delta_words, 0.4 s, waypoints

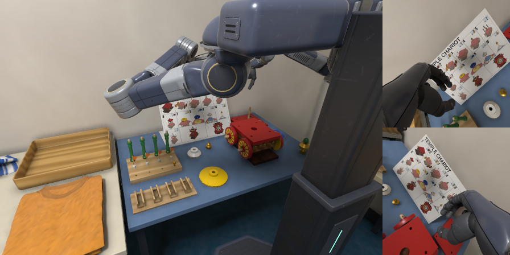R 263 327 977, 0 100 0, -73 0 68, 24, tips 15 27 124, 24 66 126, 7 66 125, -10 40 66, -21 39 59. L -26 324 899, 0 100 1, 18 1 -98, 24, tips 15 -27 125, 24 -66 125, 6 -66 125, -10 -41 66, -21 -39 60. Base. Camera 625, -1 49 87, 100 2 0

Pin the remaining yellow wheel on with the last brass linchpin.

R left 75 down 48 near 46 ccw 7 open 1t500500500i500500500m500500500r500500501l500500500 L left 54 up 22 near 16 ccw 1 open 1t500501500i500500500m500500500l500500500 B500499500
